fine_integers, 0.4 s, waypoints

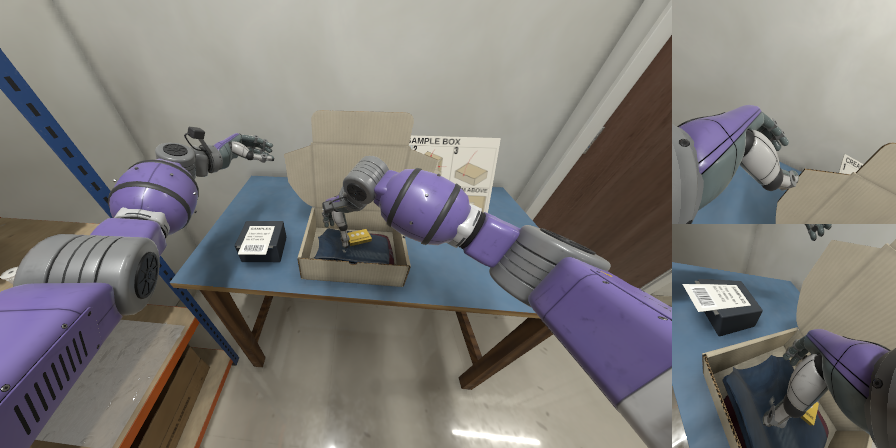R 608 -56 116, -8 -2 -100, 93 35 -8, 84, tips 15 -2 124, 21 98 125, 4 96 125, -13 97 122. L 784 115 275, 20 -92 -35, -98 -16 -14, 42, tips 15 -18 124, 21 -75 126, 4 -76 125, -12 -76 122. Base. Head -6 41. Camera 167 -9 532, 75 -8 -66, -10 -99 0
60802,-5626,11616,-17523,-25413,852,8363,1483,-173,12428,2120,9791,12519,410,9589,12522,-1257,9664,12202,78404,11534,27548,15738,-14714,12353,4210,1491,-1849,12387,2080,-7550,12552,443,-7568,12542,-1218,-7570,12160,0,0,0,-1046,7144

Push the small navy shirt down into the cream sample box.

59913,-2946,11906,-20920,-22246,1301,8332,1484,-259,12431,2124,9555,12528,399,9665,12522,-1259,9742,12159,78403,11551,27535,15737,-14712,12353,4199,1481,-1867,12385,2083,-7616,12585,446,-7563,12545,-1220,-7616,12172,1,1,0,-1020,7143
